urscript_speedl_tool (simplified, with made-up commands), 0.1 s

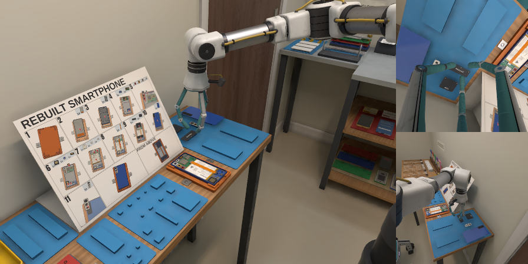R -6 563 907, -3 100 -5, -57 -6 -82, 36, tips 0 -25 199, 21 12 199, -21 12 199. Base. Camera 612, 1 54 84, 100 -1 0

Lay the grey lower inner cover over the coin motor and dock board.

speedl(in_tool([-0.005, 0.002, 0.003, 0.00, 0.00, 0.00]), a=5)
rq_move(201)
set_thumb([0.000, 0.000, 0.000])
set_index([0.000, 0.000, 0.000])
set_middle([0.000, 0.000, 0.000])
set_base([0.000, 0.000, 0.00])
